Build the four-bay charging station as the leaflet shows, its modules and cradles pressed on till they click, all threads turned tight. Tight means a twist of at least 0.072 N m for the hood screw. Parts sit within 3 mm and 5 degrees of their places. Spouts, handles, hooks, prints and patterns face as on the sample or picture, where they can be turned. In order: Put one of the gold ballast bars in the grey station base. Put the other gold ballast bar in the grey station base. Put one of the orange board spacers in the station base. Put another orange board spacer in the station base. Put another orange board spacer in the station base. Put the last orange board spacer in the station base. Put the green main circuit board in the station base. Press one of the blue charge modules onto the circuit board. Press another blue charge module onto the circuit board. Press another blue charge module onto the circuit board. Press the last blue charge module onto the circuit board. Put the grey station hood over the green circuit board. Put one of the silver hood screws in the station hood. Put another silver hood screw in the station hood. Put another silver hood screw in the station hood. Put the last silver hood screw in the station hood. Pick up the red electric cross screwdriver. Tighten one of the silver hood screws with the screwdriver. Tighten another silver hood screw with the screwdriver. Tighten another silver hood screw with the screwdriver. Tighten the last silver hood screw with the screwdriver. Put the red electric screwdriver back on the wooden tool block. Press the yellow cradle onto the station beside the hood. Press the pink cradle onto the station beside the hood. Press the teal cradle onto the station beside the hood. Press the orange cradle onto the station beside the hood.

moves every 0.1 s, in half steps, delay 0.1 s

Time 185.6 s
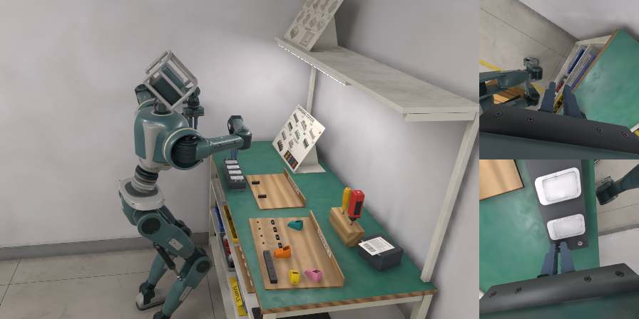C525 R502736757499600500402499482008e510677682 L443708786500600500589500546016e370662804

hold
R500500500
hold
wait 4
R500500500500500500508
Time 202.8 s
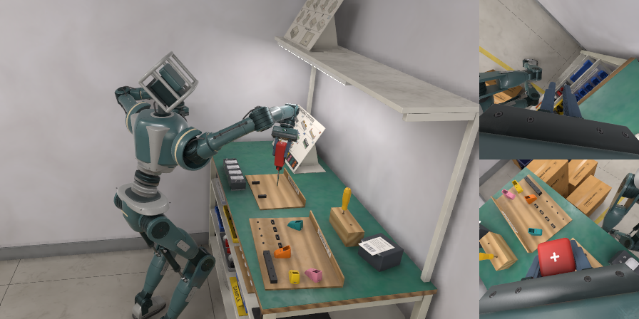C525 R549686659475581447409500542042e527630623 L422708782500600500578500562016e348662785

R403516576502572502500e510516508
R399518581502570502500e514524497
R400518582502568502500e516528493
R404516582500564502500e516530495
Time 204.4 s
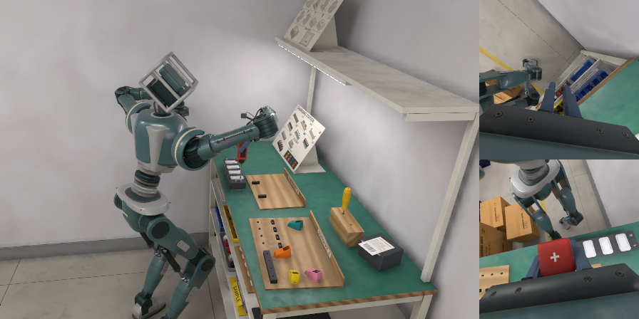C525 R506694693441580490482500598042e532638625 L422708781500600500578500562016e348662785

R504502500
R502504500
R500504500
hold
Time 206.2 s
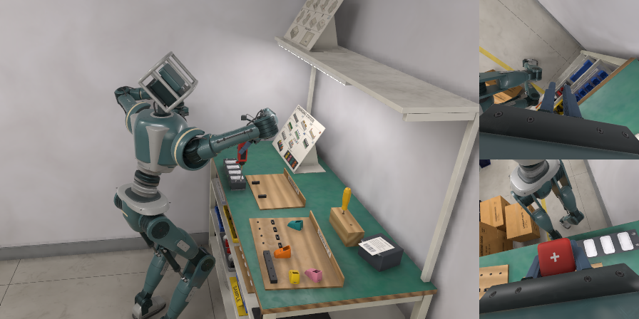C525 R507697693442580489482500598042e532639626 L422708781500600500578500562016e348662785

hold
R500510500
R500510500498500500500
hold
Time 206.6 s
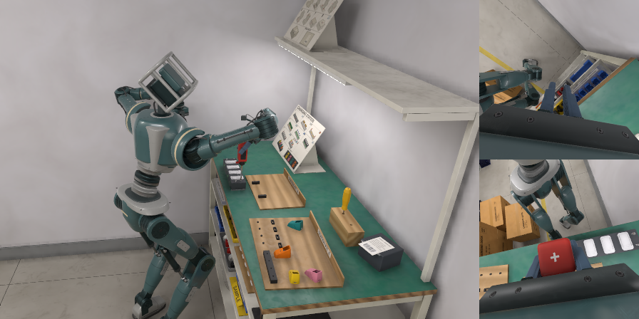C525 R507697693442581489482500598042e532639626 L422708781500600500578500562016e348662785

hold
R500510498
hold
R500510498
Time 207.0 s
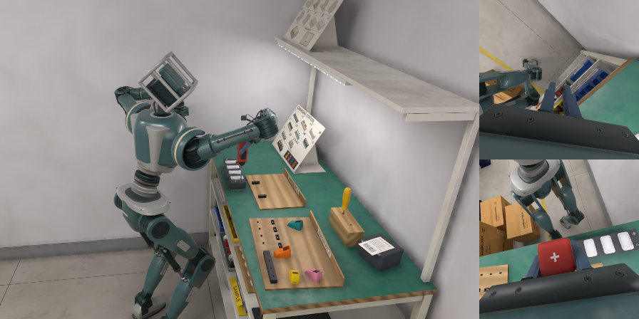C525 R507697693442580489482501598042e532639626 L422708781500600500578500562016e348662785

hold
hold
R500512498
hold
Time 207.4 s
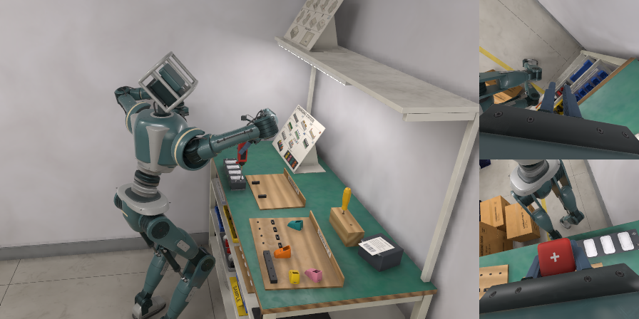C525 R507697693442580489482501598042e532639626 L422708781500600500578500562016e348662785

R500510498
hold
hold
R500512498
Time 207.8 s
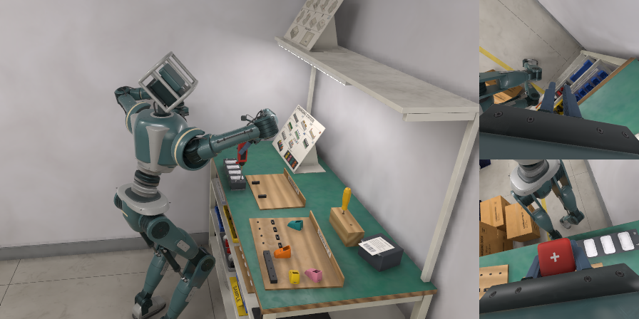C525 R507697693442580489482501598042e532639626 L422708781500600500578500562016e348662785

hold
R500510498
hold
hold
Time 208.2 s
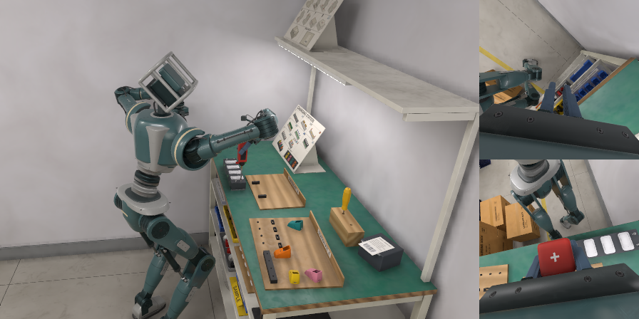C525 R507697693442581489482501598042e532639626 L422708781500600500578500562016e348662785

R500512498
hold
hold
hold
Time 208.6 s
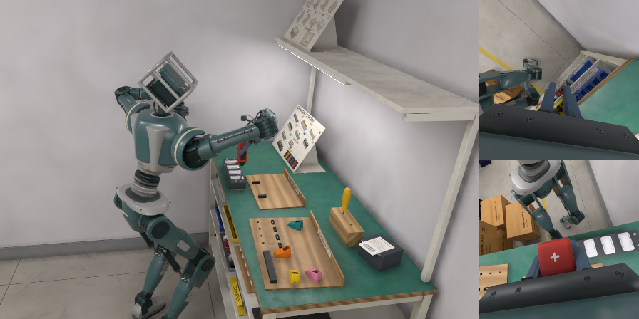C525 R507697693442581488481500598042e532639627 L422708781500600500578500562016e348662785

hold
R500510500
hold
hold
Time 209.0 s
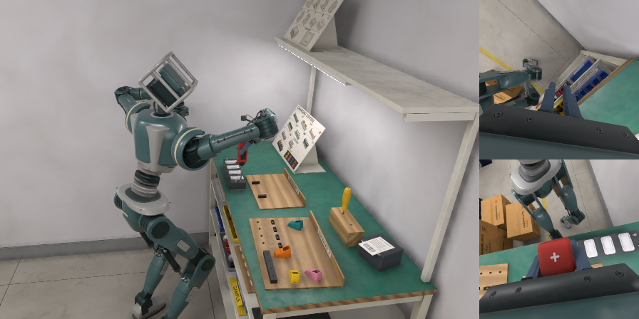C525 R507697693442581488480501598042e532639627 L422708781500600500578500562016e348662785

R502504498500496500500
R502496498500490500500
R500478498
R500462500
R500470500
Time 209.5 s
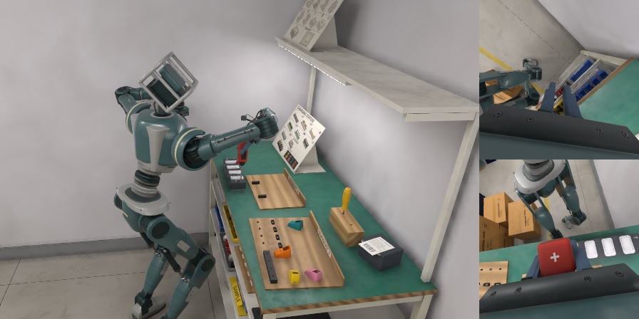C525 R507696693442580485476501597042e532639628 L422708782500600500578500562016e348662785

hold
R500496500
R496496500
R474502495502506498500
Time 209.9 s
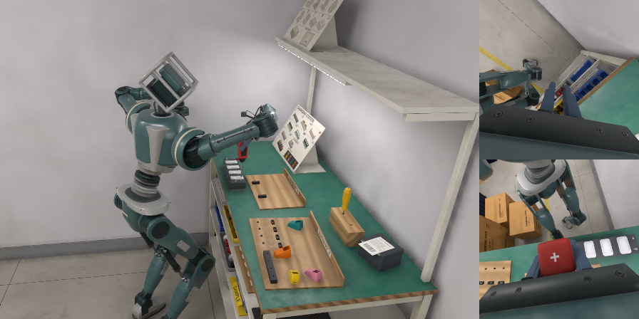C525 R507692693443581485476501597042e532638627 L422708782500600500578500562016e348662785

R456512492502512498500
R466510494500510500500
R488502499
hold
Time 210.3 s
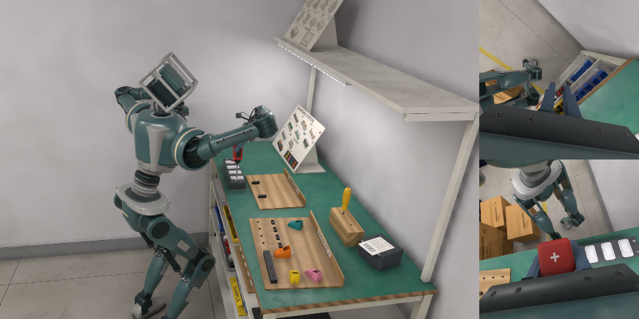C525 R501694692443581489482500598042e531637624 L422708781500600500578500562016e348662785

hold
R500498500502500500500
R500500500502500498500
R500504500
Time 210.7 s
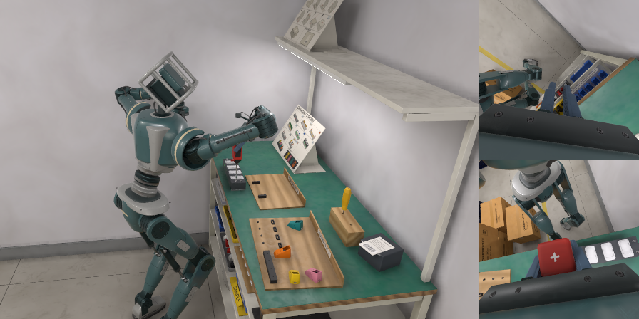C525 R501694692442581489482500598042e531638624 L422708782500600500578500562016e348662785

R500506500
R500506500
hold
hold
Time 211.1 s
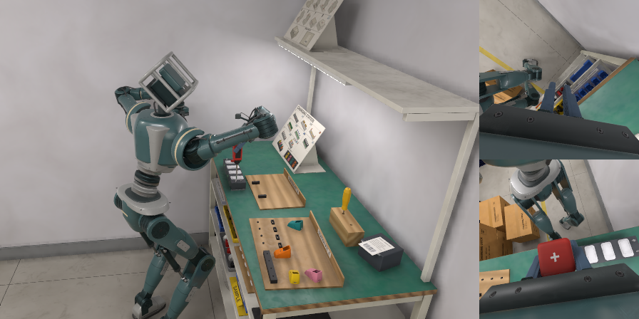C525 R501695692443581490482500598042e531638624 L422708782500600500578500562016e348662785

hold
R500500500
R500506500
R500510500
R500512500
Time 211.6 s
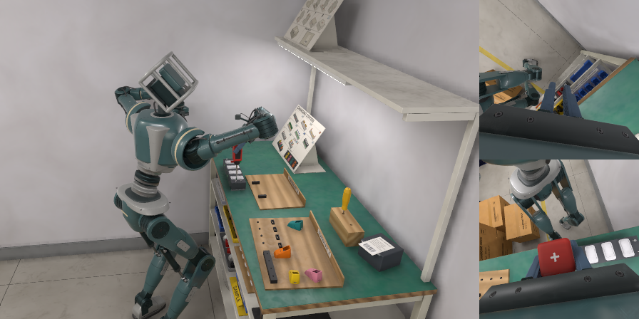C525 R500696692443582490482500598042e532638624 L422708782500600500578500562016e348662785

R500514500
hold
R500512502
hold
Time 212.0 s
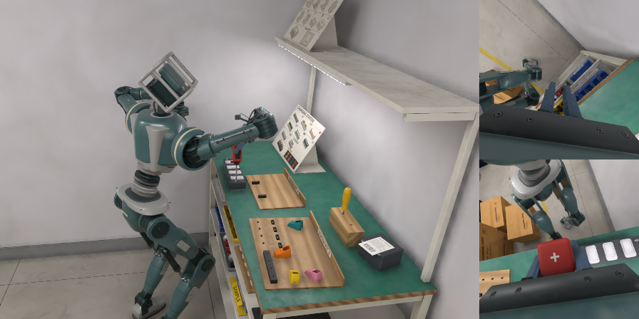C525 R500696692443581488482501598042e532638625 L422708781500600500578500562016e348662785

R502510500502500498500
R504510500500500498500
hold
R500510496
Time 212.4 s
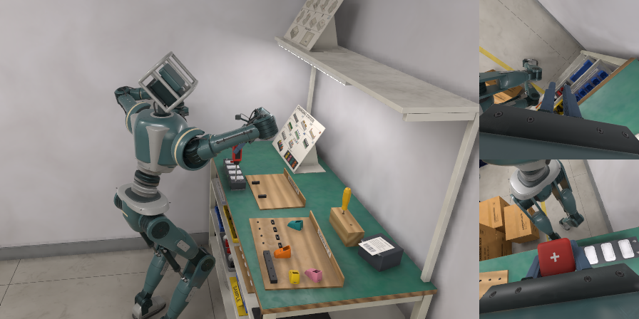C525 R500696692442581490482500598042e532639624 L422708781500600500578500562016e347662785

hold
hold
R502512500
hold
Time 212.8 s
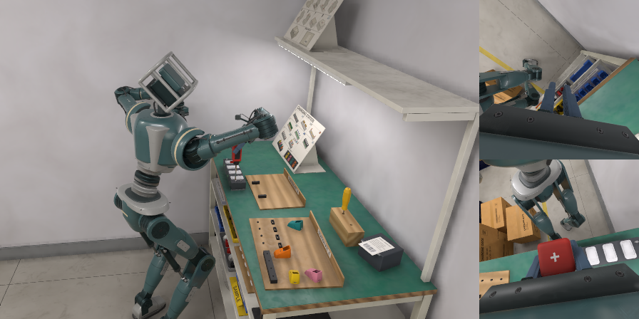C525 R500696692442580488481501598042e532639625 L422708781500600500578500562016e348662785

R502510496496500500500
R498510496496500502500
R496510498
hold
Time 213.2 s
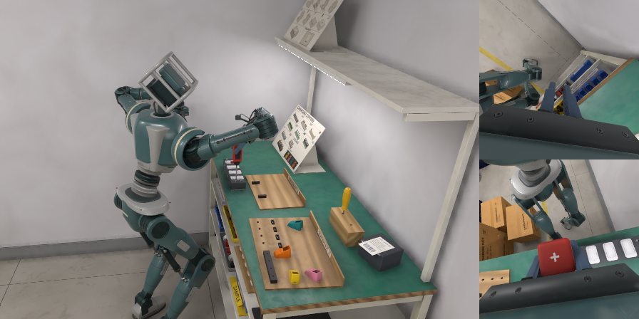C525 R500696692442581488482501598042e532638625 L422708781500600500578500562016e348662785

hold
R502512498
hold
R496510496498500502500
